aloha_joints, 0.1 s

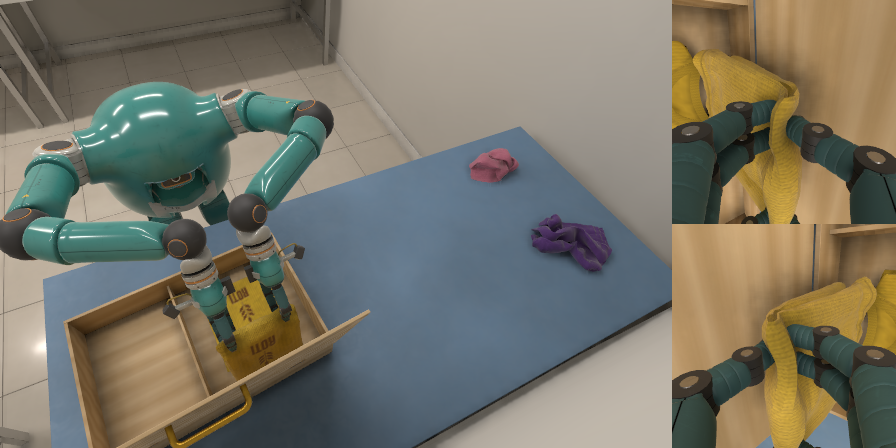R joints 135 43 -83 74 -99 79 61, 683 -33 256, 57 -1 -82, -82 -3 -57, 3, tips 0 -11 144, 12 9 144, -12 10 145. L joints 139 52 -93 81 -93 72 61, 680 86 257, 57 0 -82, 82 0 57, 2, tips 0 8 143, 12 -11 145, -12 -10 145. Torso joints 383. Base. Camera 982 -9 1030, -48 32 -82, 49 87 5
[2.432, 0.903, -1.627, 1.417, -1.623, 1.257, 1.073, 0.01, 0.000, 0.008, 0.143, 0.012, -0.011, 0.145, -0.012, -0.010, 0.145, 2.349, 0.746, -1.457, 1.296, -1.736, 1.377, 1.064, 0.03, 0.000, -0.011, 0.144, 0.012, 0.009, 0.144, -0.012, 0.010, 0.145, 0.383, 0.000, 0.000, 0.000]

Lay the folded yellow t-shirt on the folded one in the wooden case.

[2.421, 0.919, -1.630, 1.468, -1.629, 1.254, 1.108, 0.00, 0.000, -0.014, 0.129, 0.012, 0.008, 0.136, -0.012, 0.009, 0.136, 2.336, 0.762, -1.461, 1.353, -1.743, 1.377, 1.105, 0.00, 0.000, 0.013, 0.130, 0.012, -0.009, 0.136, -0.012, -0.008, 0.136, 0.383, 0.000, 0.000, 0.000]
